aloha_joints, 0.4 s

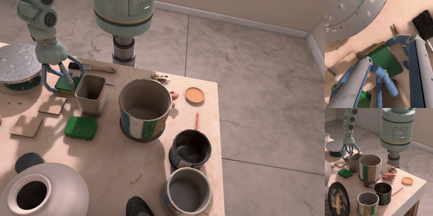R joints 43 24 18 18 -20 11 -107, 247 -438 26, 0 0 -100, 70 71 0, 111, tips 0 45 121, 34 -11 192, 41 57 192, -41 57 192, -34 -11 192. Torso joints 281. Camera 852 -551 691, -37 45 -81, 62 77 15
[0.752, 0.424, 0.323, 0.321, -0.345, 0.184, -1.871, 0.61, 0.000, 0.045, 0.121, 0.034, -0.011, 0.192, 0.041, 0.057, 0.192, -0.041, 0.057, 0.192, -0.034, -0.011, 0.192, 0.281]

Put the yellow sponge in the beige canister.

[0.755, 0.421, 0.322, 0.323, -0.353, 0.185, -1.865, 0.60, 0.000, 0.044, 0.114, 0.032, -0.010, 0.192, 0.041, 0.057, 0.192, -0.041, 0.057, 0.192, -0.033, -0.010, 0.192, 0.281]
